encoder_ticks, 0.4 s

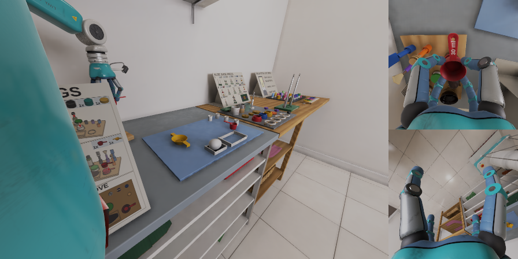R joints 87 87 -62 105 -71 103 130, 409 -388 349, 0 0 -100, 1 100 0, 126, tips 0 -73 123, 72 0 123, 0 72 123, -72 0 123. L joints 67 127 -97 97 -66 64 -57, 211 687 185, 1 0 -100, 82 -57 1, 41, tips 0 27 123, 27 0 123, 0 -27 123, -27 0 123. Torso joints 427. Base. Head 50 25. Camera 135 70 292, 58 69 -42, 76 -64 0
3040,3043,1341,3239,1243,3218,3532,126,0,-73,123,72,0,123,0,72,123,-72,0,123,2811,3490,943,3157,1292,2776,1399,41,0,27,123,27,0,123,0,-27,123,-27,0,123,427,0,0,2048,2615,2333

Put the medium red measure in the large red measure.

3039,3038,1339,3233,1241,3217,3529,126,0,-73,123,72,0,123,0,72,123,-72,0,123,2811,3485,944,3154,1291,2777,1402,26,0,20,120,15,1,119,0,-15,118,-15,1,119,427,-45,0,2055,2615,2333
